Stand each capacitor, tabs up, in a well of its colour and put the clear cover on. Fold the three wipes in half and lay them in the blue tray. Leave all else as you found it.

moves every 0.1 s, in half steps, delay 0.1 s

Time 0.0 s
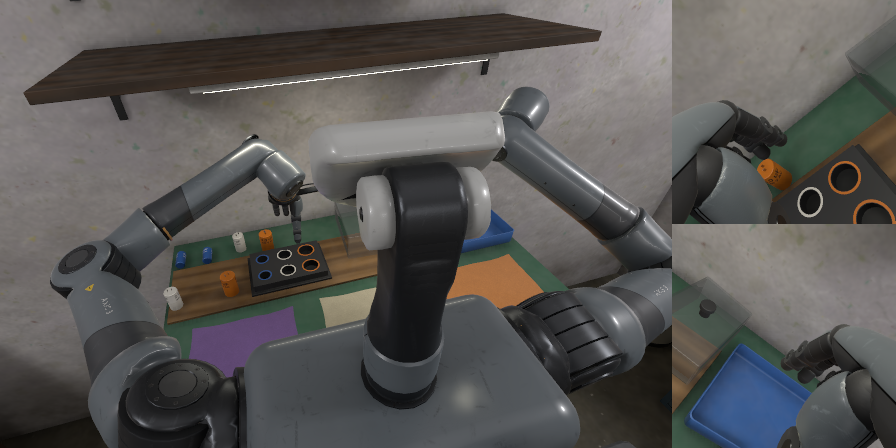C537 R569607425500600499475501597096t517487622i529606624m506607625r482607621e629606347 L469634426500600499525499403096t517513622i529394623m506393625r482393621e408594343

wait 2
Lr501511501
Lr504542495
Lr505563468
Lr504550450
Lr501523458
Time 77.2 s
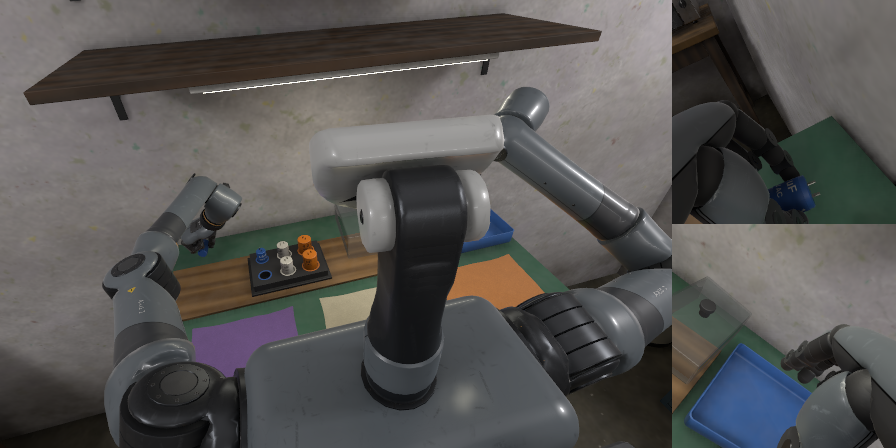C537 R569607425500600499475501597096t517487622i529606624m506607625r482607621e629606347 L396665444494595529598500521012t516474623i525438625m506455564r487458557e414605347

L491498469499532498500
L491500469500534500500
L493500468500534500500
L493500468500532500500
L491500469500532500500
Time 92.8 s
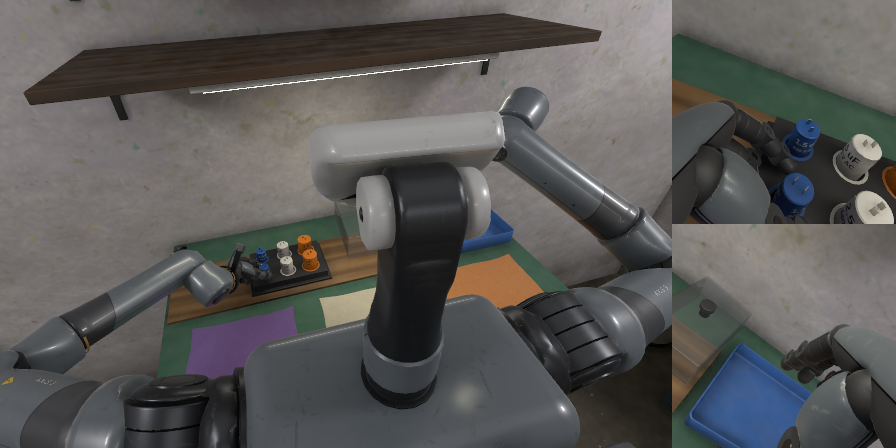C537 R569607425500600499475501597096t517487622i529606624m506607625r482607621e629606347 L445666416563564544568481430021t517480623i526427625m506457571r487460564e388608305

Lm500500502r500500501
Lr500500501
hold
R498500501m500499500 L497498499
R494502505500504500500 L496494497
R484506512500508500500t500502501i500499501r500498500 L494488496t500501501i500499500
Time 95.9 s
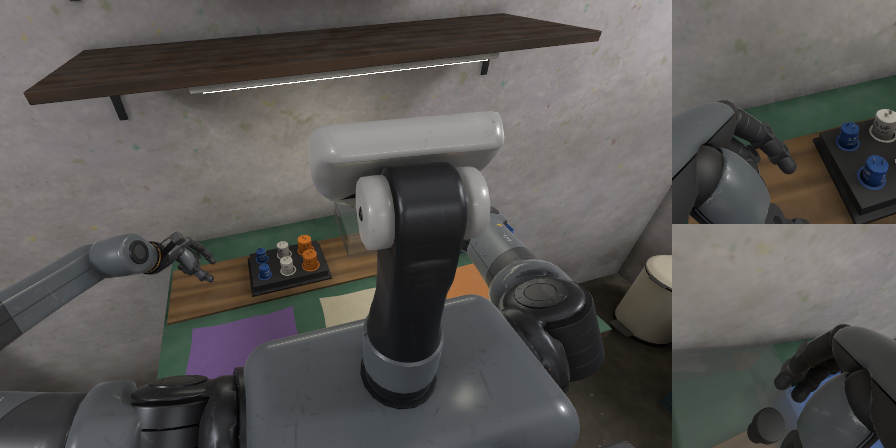C537 R514642468500600500561500580056t517511623i527583625m506583625r484583621e566611388 L419646399548587512532496405024t516481623i526426625m506456575r487460567e385585285

hold
R503502501t500501500r500499500
R505506502t500502500i500498500m500498500r500497500
R509512505t500506500i500497500
R512518505t500502500i500498500
R511522504t500506500i500497500m500498500r500498500
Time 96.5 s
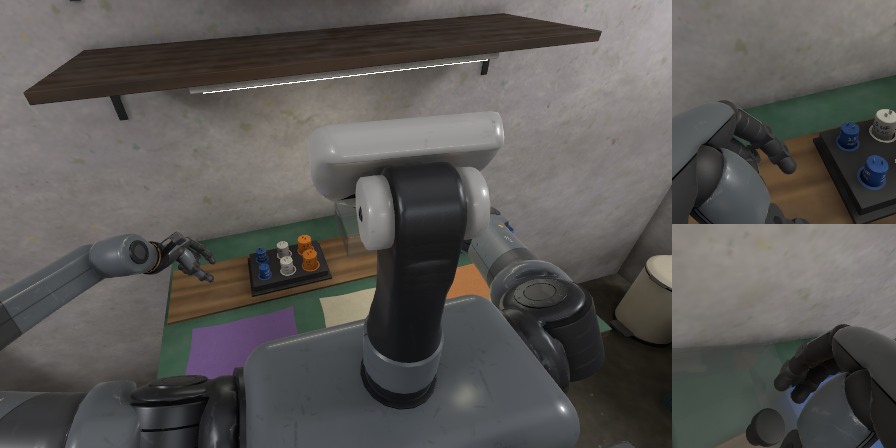C537 R516644468500600500560500580051t517514623i527581625m506581625r484581621e567611388 L419646399548587512532496405024t516481623i526426625m506456575r487460567e385585285

R508524503t500513498i499492499m500495499r500497500
R503522501t500501500i500499500m500499500 L499500498
R500520500t500506500i500496500m500497500
R500514500t500494501i500502501m500500501
R500508500i500501500m500499500
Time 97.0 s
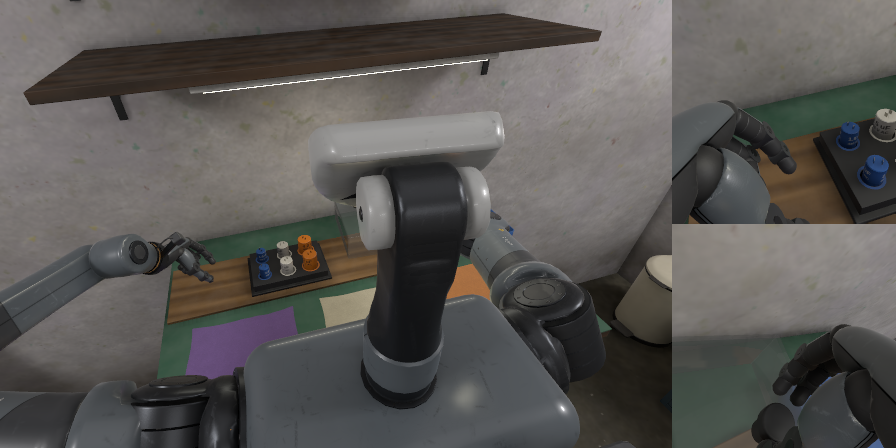C537 R517650469500600500560500580039t517521623i526576624m506578624r485578621e568614387 L419646399548587512532496405024t516481623i526426625m506456575r487460567e385585285

R500504500
hold
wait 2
Rt500505500i500495500m500495500r500495500
hold
Rt500505500m500495500r500495500
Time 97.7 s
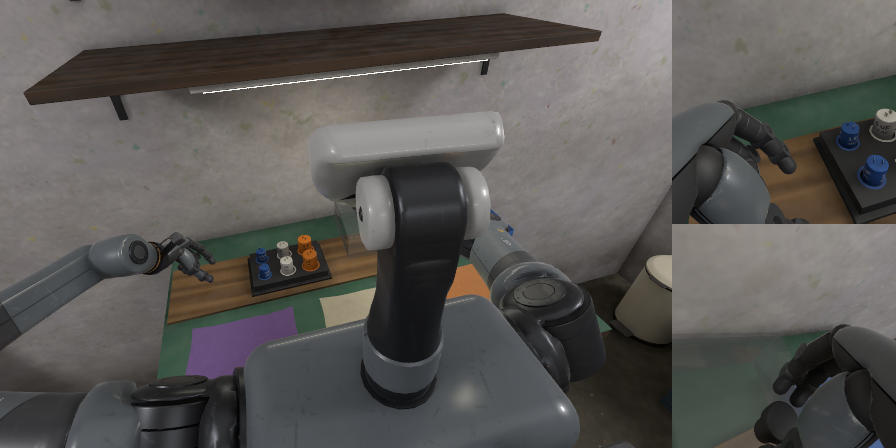C537 R517650469500600500560500580043t517517624i526576625m506576624r485577621e568614387 L419646399548587512532496405024t516481623i526426625m506456575r487460567e385585285

Rt500504500i500496500m500495500r500495500
Rt500504500i500496500m500495500r500495500
Rt500501500i500496500m500495500r500495500
Rt500499500i500496500m500495500r500495500
Ri500496500m500495500r500495500
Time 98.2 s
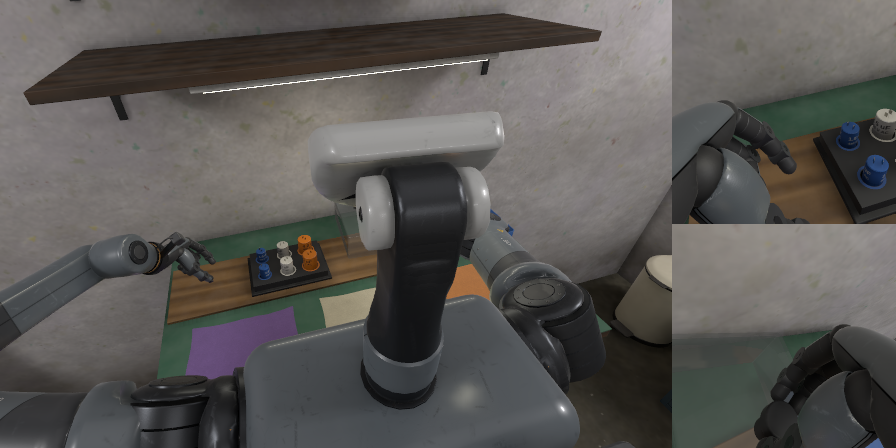C537 R517650469500600500560500580029t517522624i526569624m506568624r485568621e568614387 L419646399548587512532496405024t516481623i526426625m506456575r487460567e385585285

Ri500496500m500495500r500495500
Ri500496500m500501500r500495500
Ri500496500r500495500
Rt500503500i500499500m500499500
Rt501512498i500496499m500495499
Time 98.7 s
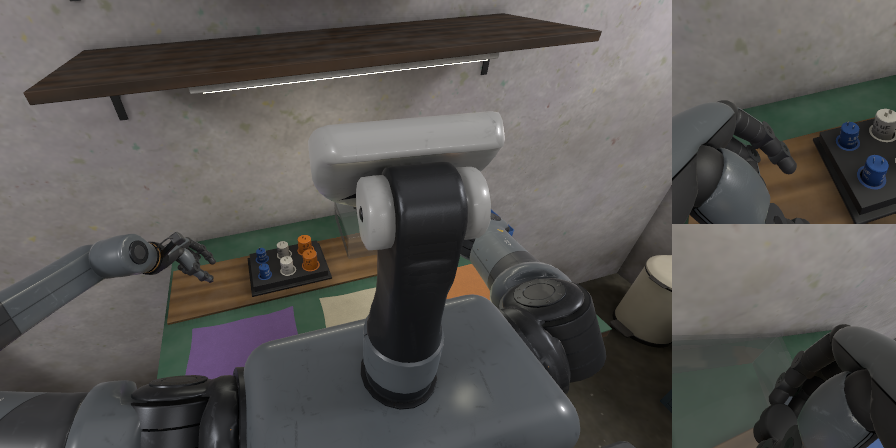C537 R517650469500600500560500580028t517520624i525564625m506565625r486560621e568614387 L419646399548587512532496405024t516481623i526426625m506456575r487460567e385585285

Rt501521495i499491497m500493498r500499500
Rt502521495i499490497
Rt502519496m500494498
hold
hold
Rt502518495
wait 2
R502496499
R502488499e505490502
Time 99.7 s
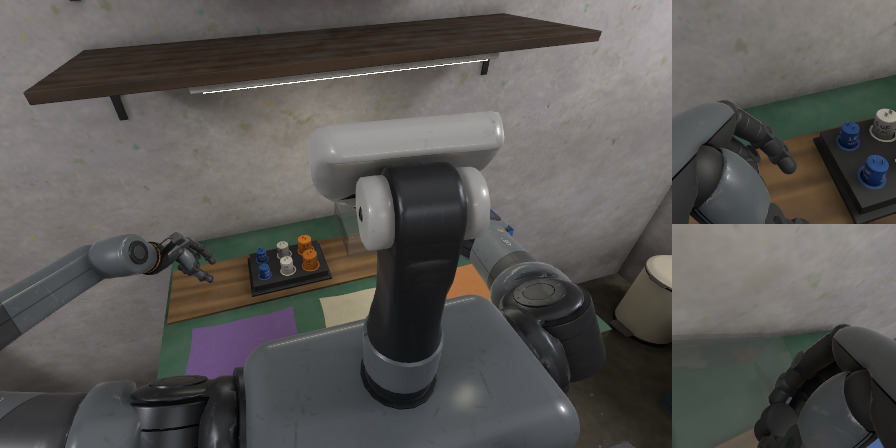C537 R517650469500600500560500580024t517523623i525564625m506564625r486559621e568614387 L419646399548587512532496405024t516481623i526426625m506456575r487460567e385585285

R502476499e503484505
R499466498t502520495i499488496m500492497
R500454496t503523493i499487495
R501444493t503525492i499485494m500491496
R499436489500496500500
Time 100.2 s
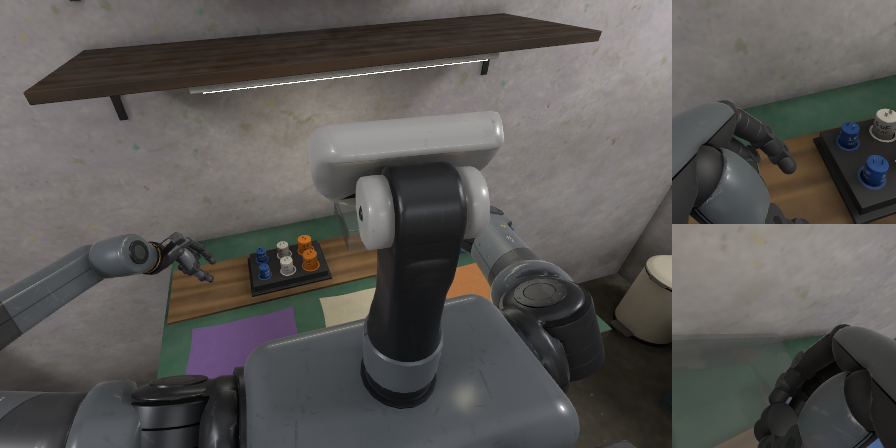C537 R517642468500600500560500580023t517524623i525564625m506564625r486559621e569611387 L419646399548587512532495405024t516481623i526426625m506456575r487460567e385585285

R496432482500490500500i499485495
R493432472500484500500t503524493
R490438467500482500500
R482452469500478500500e518484500
R475468472500474500500e513488500
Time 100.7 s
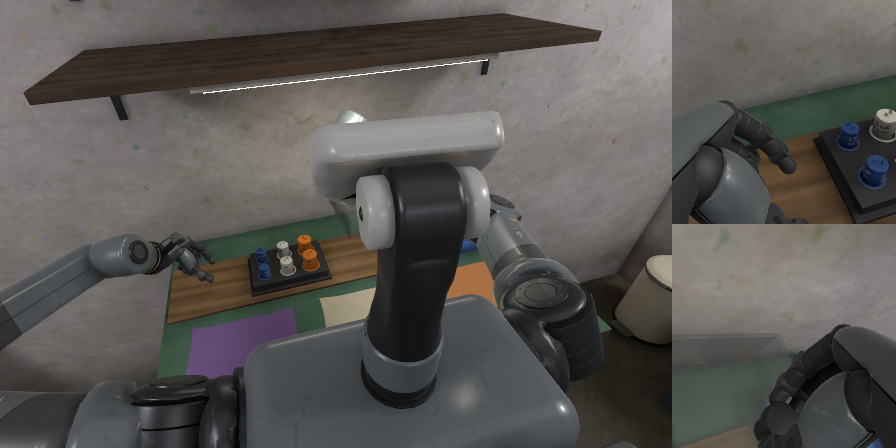C537 R514625461500600500548500588023t517524623i525564625m506564625r486559621e573606388 L419646399548587512532496405024t516481623i526426625m506456575r487460567e385585285

R470486475500472500500e509496500
R467494478500472500500 L500500500
R465498479500472500500
R465498479500472500500
R466498477500472500500
